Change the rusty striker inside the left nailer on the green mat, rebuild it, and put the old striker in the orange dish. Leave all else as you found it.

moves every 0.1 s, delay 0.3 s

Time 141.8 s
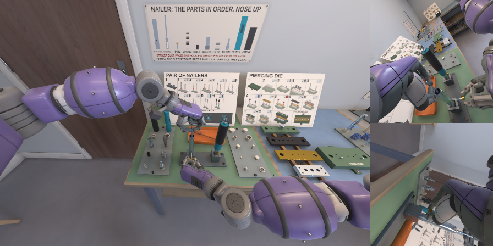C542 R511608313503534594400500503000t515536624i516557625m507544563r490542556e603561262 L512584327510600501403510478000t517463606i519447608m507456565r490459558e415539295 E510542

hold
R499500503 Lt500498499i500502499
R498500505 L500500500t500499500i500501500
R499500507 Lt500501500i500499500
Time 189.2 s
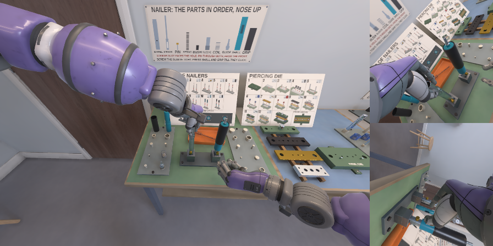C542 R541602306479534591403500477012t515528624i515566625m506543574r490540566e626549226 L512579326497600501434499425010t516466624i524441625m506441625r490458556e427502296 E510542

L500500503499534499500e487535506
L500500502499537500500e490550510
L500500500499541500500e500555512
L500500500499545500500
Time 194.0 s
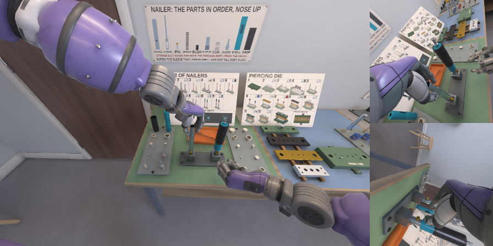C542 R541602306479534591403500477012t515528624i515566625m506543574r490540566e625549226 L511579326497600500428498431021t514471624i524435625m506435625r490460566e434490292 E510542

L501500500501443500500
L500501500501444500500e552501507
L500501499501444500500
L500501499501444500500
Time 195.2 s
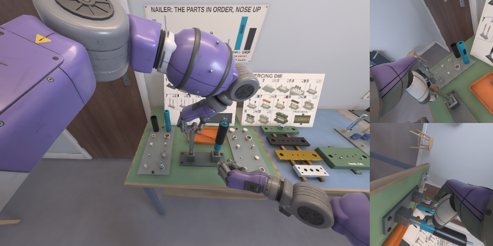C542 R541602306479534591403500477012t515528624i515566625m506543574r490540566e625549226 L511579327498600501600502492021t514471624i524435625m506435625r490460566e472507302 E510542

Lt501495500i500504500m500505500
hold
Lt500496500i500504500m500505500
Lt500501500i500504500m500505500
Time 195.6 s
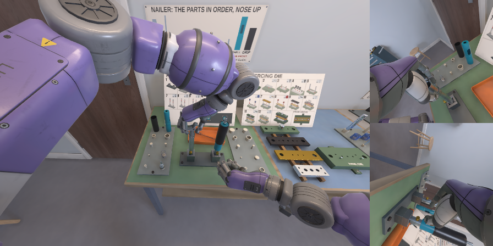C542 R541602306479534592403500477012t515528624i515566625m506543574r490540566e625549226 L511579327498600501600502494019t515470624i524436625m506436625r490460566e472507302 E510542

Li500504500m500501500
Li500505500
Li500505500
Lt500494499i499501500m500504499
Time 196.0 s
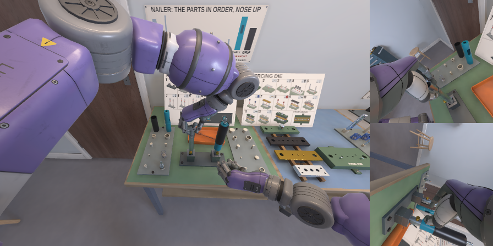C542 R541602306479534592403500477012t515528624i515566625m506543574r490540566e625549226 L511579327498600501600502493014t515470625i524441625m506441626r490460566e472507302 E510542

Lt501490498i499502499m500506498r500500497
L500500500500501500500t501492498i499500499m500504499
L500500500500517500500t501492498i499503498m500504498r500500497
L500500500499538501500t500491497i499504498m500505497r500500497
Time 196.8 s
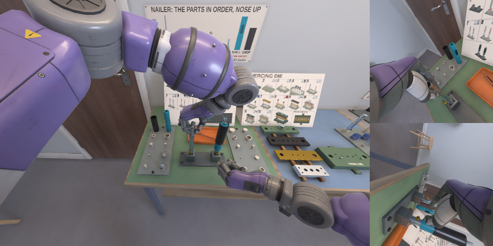C542 R541602306479534592403500477012t515528624i515566625m506543574r490540566e625549226 L511579327498600501591502460011t516468624i523442625m506441625r490460562e469505302 E510542

L500499500499556501500m500507497r500499497
L500499500499556500500e449497493
L499499500499557500500r500499498
L499499500499558500500e447506489
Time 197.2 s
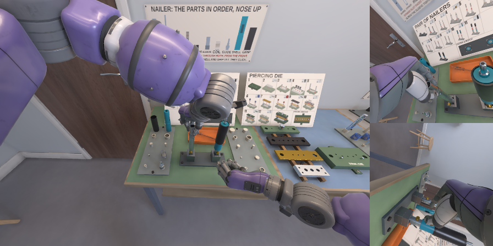C542 R541601306479534592403500477012t515528624i515566625m506543574r490540566e625549226 L512579327498600501523502403010t516467624i524442625m506442625r490459558e450498300 E510542

L499499500499552500500
L499500501498545500500i499505498r500498499
L500500501498540500500e483501493
L500499502499538499500
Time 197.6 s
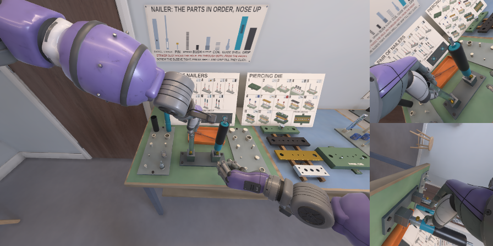C542 R541601306479534592403500477012t515528624i515566625m506543574r490540566e626549226 L511579326497600502445500416010t516467624i524442625m506442625r490458556e430500297 E510542

L500499502499534499500e487520502
L500499502499532500500t498488497e485537507
L500500502499534500500e489549510
L500499501499540500500e497555511
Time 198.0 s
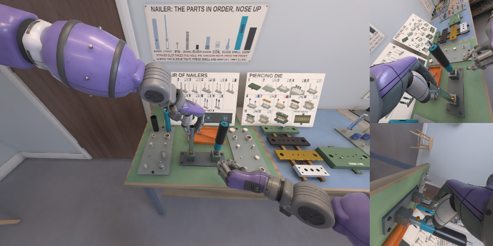C542 R541601306479534592403500477012t515528624i515566625m506543574r490540566e625549226 L511579326498600502410499456010t516468624i524442625m506442625r490457555e424503295 E510542

L500499501499544500500e508550512
L500500500498550501500
L500499500499553501500
L501499500499539500500
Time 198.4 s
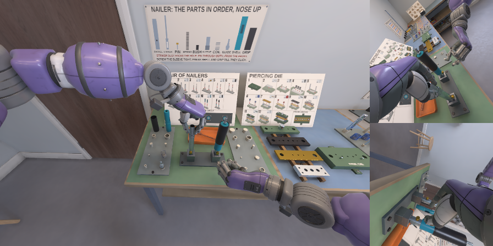C542 R541601306479534591403500477012t515528624i515566625m506543574r490540566e626549226 L511578326498600501400498510011t516468624i524442625m506441626r490457555e422523300 E510542

hold
L500499500500504501500t496492497i499505499m500504498
hold
Lt496490497i499506498
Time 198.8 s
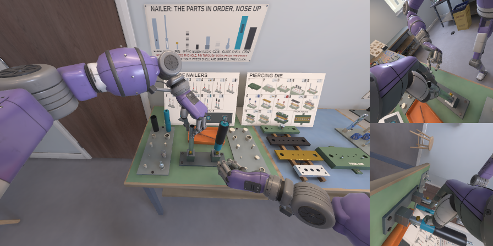C542 R541601306479534591403500477012t515528624i515566625m506543574r490540566e625549226 L511578326499600500419499558010t517467624i524441625m506443625r490457555e433530304 E510542

L500500500t497489497i499507498m500505498
L500500500500509500500t498488496e508497502
L499500500500527500500
L500500500500533500500
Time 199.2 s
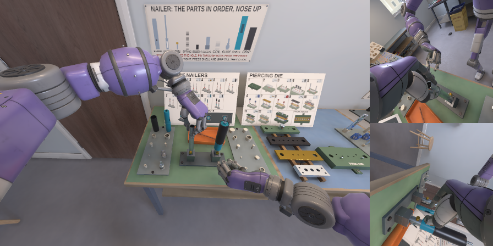C542 R541601306479534592403500477012t515528624i515566625m506543574r490540566e625549226 L511578326498600501419498559011t516468624i524441625m506442625r490457555e433529304 E510542

L501500500499521501500
Lt499491497m500503498
Lt498493498m500502499
Lt499492498i498508497
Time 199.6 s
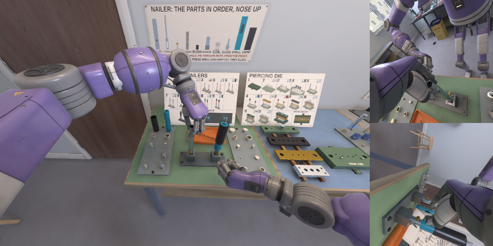C542 R541601306479534592403500477012t515528624i515566625m506543574r490540566e625549226 L511578327498600501443499582010t515467624i524440626m506444625r490457555e442530306 E510542

hold
L500499500t500496499i499503499m500501500
Lt500499500i500499500m500499500
L499498500t500501500i500499500
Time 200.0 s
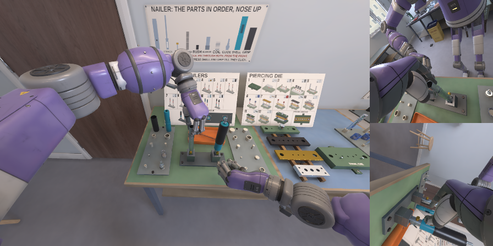C542 R541601306479534592403500477012t515528624i515566625m506543574r490540566e625549226 L512578327498600501444498583010t515468624i524440626m506444625r490457555e443530306 E510542

L499498500t500502500i500498500m500498500
L500498500501489499500t500502500i500498500m500497500
L500499500501473499500t500504500i500496500m500495500e471495493
L499500499501462499500t500509500i500491500m500488500r500502504
L499499499500460499500m500489500r500503506
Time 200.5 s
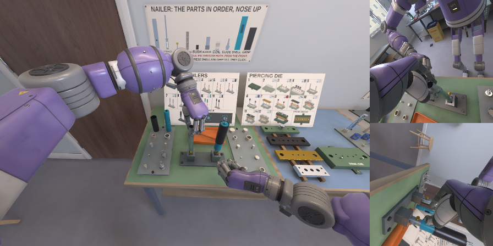C542 R541601306479534592403500477012t515528624i515566625m506543574r490540566e625549226 L511578327498600501444498583014t515469624i524438626m506443625r490457555e443530306 E510542

L500495500500470499500t500505500r500502507
L501489500r500501506
L503481498499496498500m500499500r500500505
L506474496497498497500e500487499
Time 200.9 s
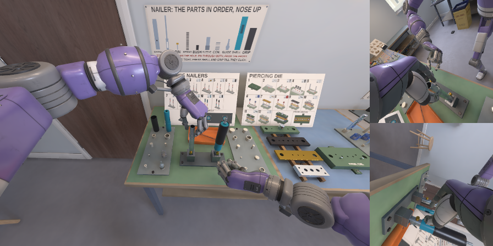C542 R541602306479534592403500477012t515528624i515566625m506543574r490540566e626549226 L511578327498600501410498544032t515477624i524429626m506431625r490459560e428528302 E510542

L505477497493495496500e499493499
L503488499489492495500e499502500
L501497501486490494500
L500498501486489493500
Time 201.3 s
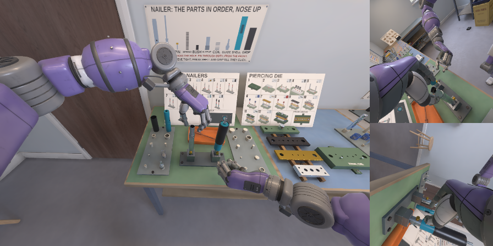C542 R541602306479534592403500477012t515528624i515566625m506543574r490540566e625549226 L513569325501600498407502536034t515478624i524428626m506429625r490459566e427524302 E510542

L500498501486489493500
L500498500486489493500
L501499500485489494500
L501499500486489494500
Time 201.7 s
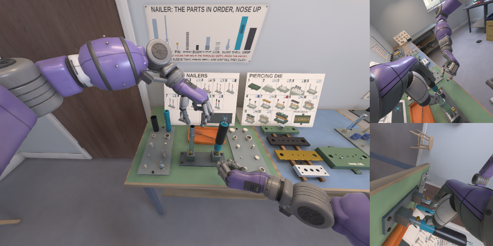C542 R541602306479534591403500477012t515528624i515566625m506543574r490540566e625549226 L514567325511597480403515520034t515478624i524428626m506429625r490459566e425528301 E510542

L501499500486489493500
L500499500486489493500
L500500500486489494500e491509495
L501499499486488494500
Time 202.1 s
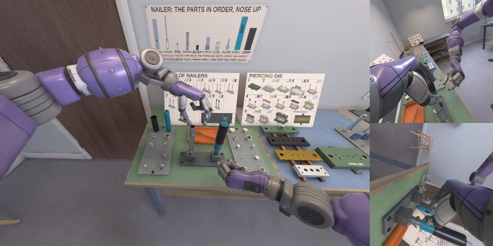C542 R541602306479534592403500477012t515528624i515566625m506543574r490540566e625549226 L515566324524590463403526500034t515478624i524428626m506429625r490459566e422533300 E510542

L502499499486488493500e490516493
L502499498486489493500
L501499498486489493500e490521491
L502499498486489494500e491522490
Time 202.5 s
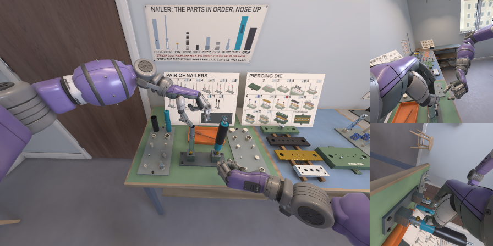C542 R541602306479534592403500477012t515528624i515566625m506543574r490540566e625549226 L516565324539578452408533479034t515478624i524428626m506429625r490459566e417538297 E510542

L502500498486489494500
L502499497486489493500e491520489
L502499497486489493500e491522488
L502499497486489493500
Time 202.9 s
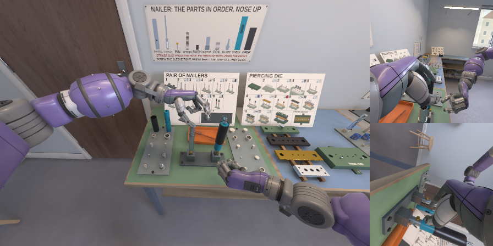C542 R541602306479534592403500477012t515528624i515566625m506543574r490540566e625549226 L517564323554563444416534458034t515478624i524428626m506429625r490459566e414546293 E510542

L502499497486489493500e492517487
L502500497485489494500e493519486
L502500497485489494500
L502499497486489493500e493516486
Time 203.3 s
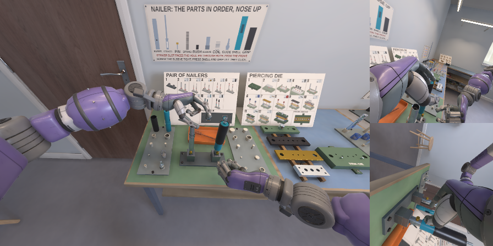C542 R541601306479534591403500477012t515528624i515566625m506543574r490540566e625549226 L518562321568546443427531439034t515478624i524428626m506429625r490459566e410553288 E510542

L502499496486488493500e493516486
L503499496486488493500e493513487
L503499496486489493500e494509488
L503498496486489493500e495507489
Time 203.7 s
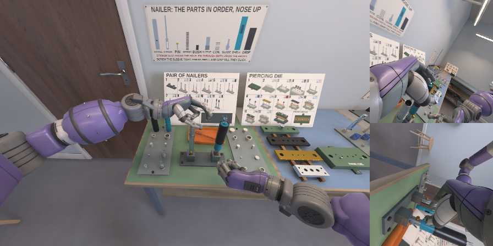C542 R541602306479534592403500477012t515528624i515566625m506543574r490540566e625549226 L520562320580528447441523422034t515478624i524428626m506429625r490459566e407560282 E510542

L502499496487490494500e494504491
L502500496488490495500e494501494
L502500497490492496500e496499497
L502499498494495497500
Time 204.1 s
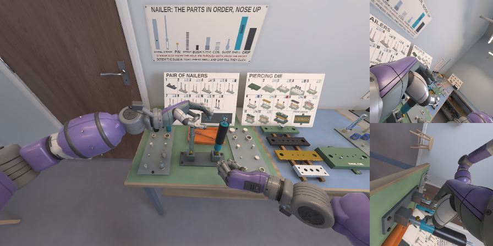C542 R541602306479534592403500477012t515528624i515566625m506543574r490540566e625549226 L521560319590510458457510410034t515478624i524428626m506429625r490459566e404563278 E510542

L501499499497498498500
hold
hold
Lt502499500i500499500
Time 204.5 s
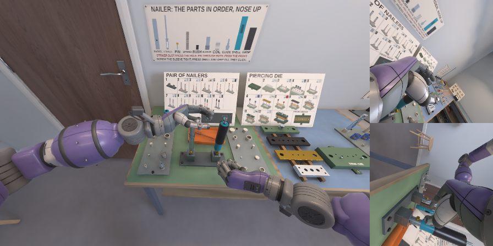C542 R541601306479534592403500477012t515528624i515566625m506543574r490540566e625549226 L522560318594501466466501406034t515478624i524428626m506429625r490459566e403563277 E510542

Lt521490499i500487500m500492502r500501503
Lt544470490i502463495m500474505r499500521
Lt550451474i502441481m499443495r496469550
Lt531439459i502445474m498431479r493416542
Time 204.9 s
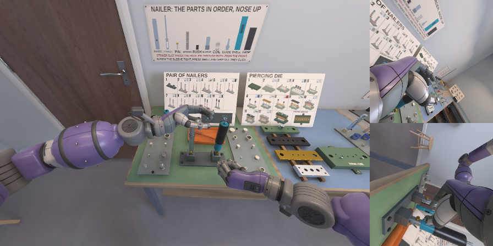C542 R541601306479534592403500477012t515528624i515566625m506543574r490540566e625549226 L522560318594500466466501406034t519476625i524426626m506428626r490460566e403563277 E510542

Lt503445457i501464476m498446474r493399510
Lt487463471r496425483
Lt494486487i500498498m499496496r500475486
Lt498496496i499513509m500507505
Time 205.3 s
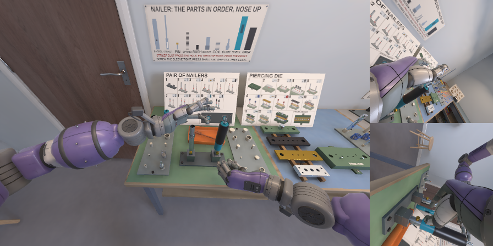C542 R541601306479534592403500477012t515528624i515566625m506543574r490540566e625549226 L522560318594500466466501406040t570414587i527362603m505356612r484388618e403563277 E510542

Lt502503503i497536515m500528515r501516510
Lt502504505i497551507m500549511r502536511
Lt503505505i498544498m500552502r503548506
Li499527492m500538492r503544495
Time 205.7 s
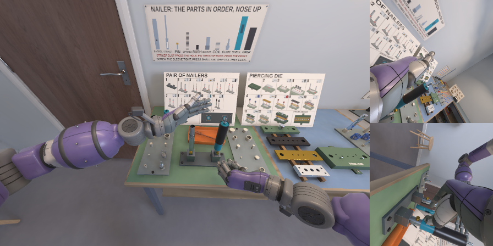C542 R541601306479534592403500477012t515528624i515566625m506543574r490540566e625549226 L522560318594500466466501406018t562399574i526373609m504359613r484365606e403563277 E510542

Lr501524493
Lm500507496
Li500501499r500503497
L500502500i499511494m500513494r501513492
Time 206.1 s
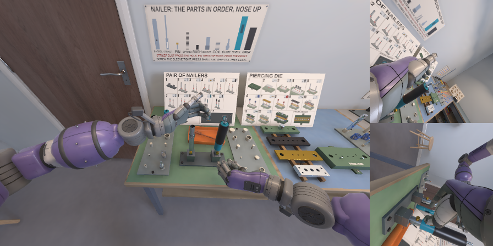C542 R541601306479534592403500477012t515528624i515566625m506543574r490540566e625549226 L522560318594500466466501406000t564404579i523419606m505414613r487418608e403563277 E510542

L500506500i499513493m500515492r501515491
L500513500i499512492m500513492r501513492
L500523500i500504497m500504497r500505497
L500531500t499500500i500502498m500503498r500502498
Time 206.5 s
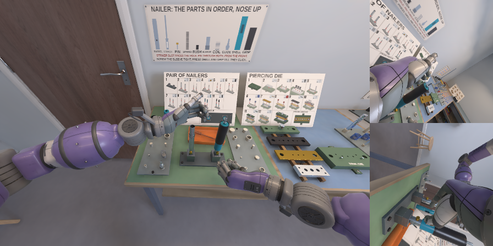C542 R541601306479534592403500477012t515528624i515566625m506543574r490540566e625549226 L522560318594500466466501406000t565404579i522428601m505426607r487430601e403564277 E510542

L500535500i500502498m500503498r500502498e510528485
L500532500t497499500i500503498r500503498e510523486
L500524500t495498500i500503498m500503497r500503498e508517489
L500514500t494498499i500503498m500503497r500503498e505511493
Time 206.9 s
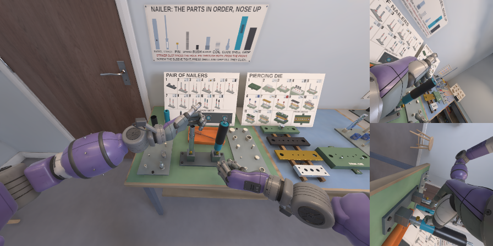C542 R541601306479534591403500477012t515528624i515566625m506543574r490540566e625549226 L522572318594500466466501406000t564404579i522434596m505432602r487436597e406574271 E510542

L500507500t495498499i500503498m500503497r500503498e502505497
Lt499500500i500501499m500501499r500501499e501501499
Lt506503501m500501499r500501499
hold
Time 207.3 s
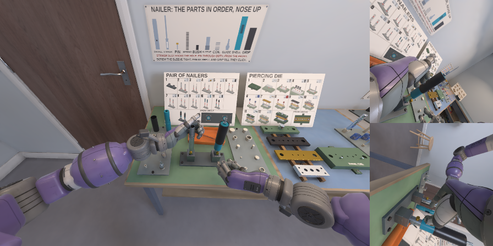C542 R541601306479534591403500477012t515528624i515566625m506543574r490540566e625549226 L522579318594500466466501406000t558402578i522437594m505436599r488440594e409579268 E510542

L501500500i500505492m500506491r500506492
Li500507490m500507489r500507489
L502500501t501500500i500506490m501507489r501506489
L502500501i500506490m501507488r500506489
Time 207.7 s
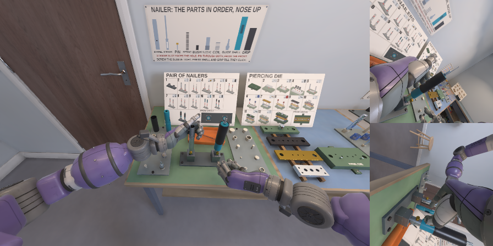C542 R541602306479534592403500477012t515528624i515566625m506543574r490540566e625549226 L522579318594500466466501406000t563404579i522438593m505437598r487441593e409580268 E510542

L503500501i500506489m501507488r499506488
Li500506489m500506488r500505488
L502500501r500503493
L502500501i500500499m499500499r501500500
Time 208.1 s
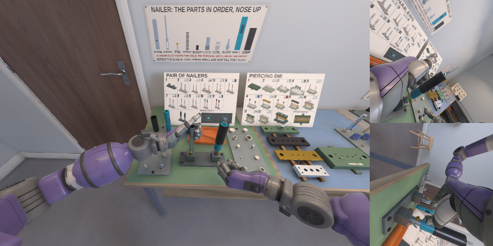C542 R541602306479534592403500477012t515528624i515566625m506543574r490540566e625549226 L523579319594500466466501406000t564404580i522447577m506447580r488451576e410580268 E510542

L502500501i500500499m500500499r500500499
L502500500i500500498m500500497r500500498
L502500500i500500496
L502500500i500500496m500500496r500500496
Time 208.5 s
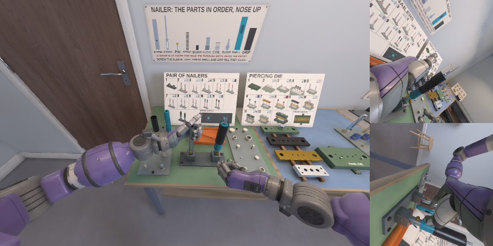C542 R541602306479534592403500477012t515528624i515566625m506543574r490540566e625549226 L524579319594500466466501406000t564404579i522450572m505450574r488453571e410580269 E510542

L502500501i500500496m500500496
L502500501i500500495m500500495r500500496
L502500501m500500495r500500496
Li501500495m500500495r500500496
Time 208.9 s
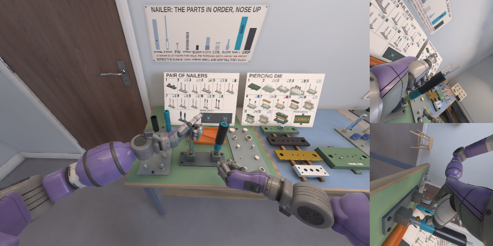C542 R541602306479534592403500477012t515528624i515566625m506543574r490540566e625549226 L525579319594500466466501406000t564404579i522451568m505450570r488454568e411580270 E510542

Lm500499495r500500496
Lm500499495
Lm500499497
Li500499497m500499497
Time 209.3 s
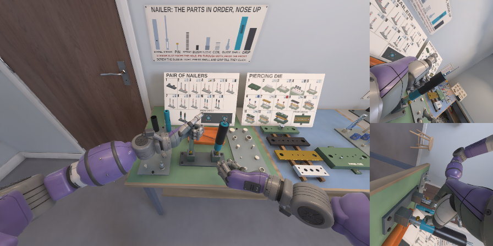C542 R541602306479534592403500477012t515528624i515566625m506543574r490540566e625549226 L525579319594500466466501406000t565405579i523452564m505452565r488455565e411580270 E510542

Li500499496m500499495r500500496
hold
Li500499496m500499495
Li500499496m500499495r500499496
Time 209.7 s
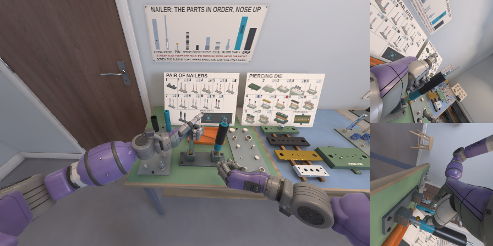C542 R541602306479534592403500477012t515528624i515566625m506543574r490540566e625549226 L525579319594500466466501406000t565405579i523453563m505453564r488456565e411580270 E510542

L500500499499502500500i500499496m500499495
L498501497499508500500i500499496m500499495r499499496
L497501495500514500500i500499496m500499495r499499496
L496501494500517500500i500499496m500498495
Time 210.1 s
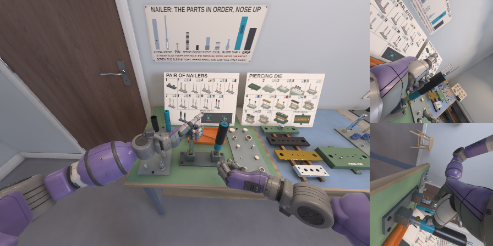C542 R541602306479534592403500477012t515528624i515566625m506543574r490540566e625549226 L525579319594500465465501406000t565405580i523454562m505454562r488457563e411580270 E510542

L495500495499518500500i500499496m500498495r500499496
L495500495499518500500i500499496r500499496
L495500496499518500500m500498495
L494500496499518500500i501499496m500498495r500499496
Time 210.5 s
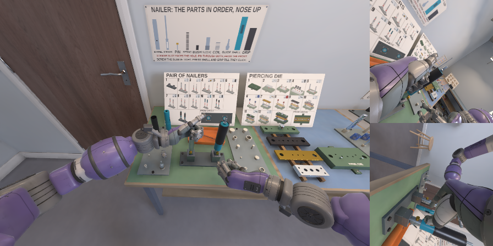C542 R541602306479534592403500477012t515528624i515566625m506543574r490540566e625549226 L523579316584500446446501416000t565405579i522455560m505456558r488457562e414580273 E510542

L494501496499518500500
L494501496500518500500r500499496
L494501497500519500500m500497498r500499496
L494501497499518500500
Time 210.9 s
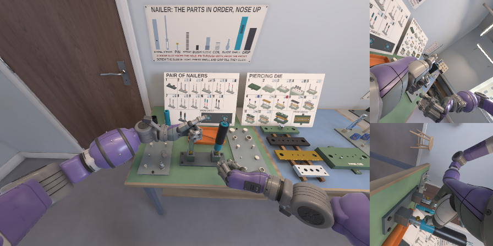C542 R541602306479534592403500477012t515528624i515566625m506543574r490540566e625549226 L520579314569500427427501431000t566405579i523456559m505457554r488458561e419579279 E510542

L493500498499518500500r500499495
L493501498499519500500i500497497e522491519
L494501499499517500500
L496501499499510500500r500499496
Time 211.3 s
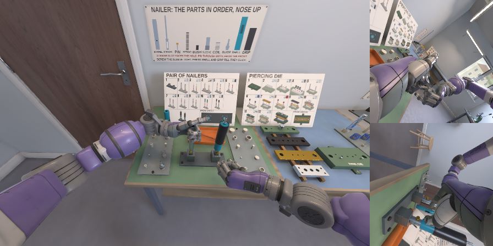C542 R541602306479534592403500477012t515528624i515566625m506543574r490540566e625549226 L517579312549500413413501451000t566405580i523456558m505457554r488458561e426577285 E510542

Lr500499496
hold
hold
L499501500i500498497m500498497
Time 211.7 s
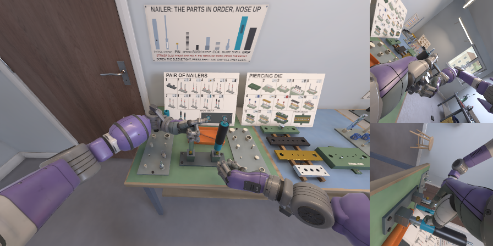C542 R541602306479534592403500477012t515528624i515566625m506543574r490540566e625549226 L515579312535500406406502465000t566405580i523456558m505457553r488459560e432574289 E510542

L499501501i499499508m500500511r500498508
L498501502i499491524m500492534r500490526
L497501502i500481532m500481543r499482533
Li501480528m499475536r498479528
L498500501i501488514m499482517r498486513
L498500502i500493506m500491506r500494503
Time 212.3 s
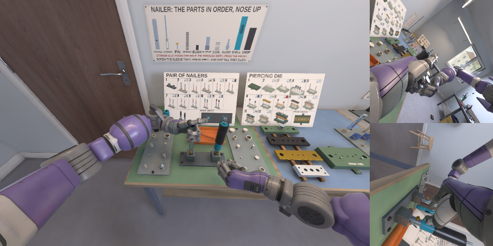C542 R541601306479534592403500477012t515528624i515566625m506543574r490540566e625549226 L514579312535500406406501465000t565405579i521454574m506457574r490456576e432574290 E510542

L498500502i500498502
L498499502i500498501
hold
L498500501e502503498
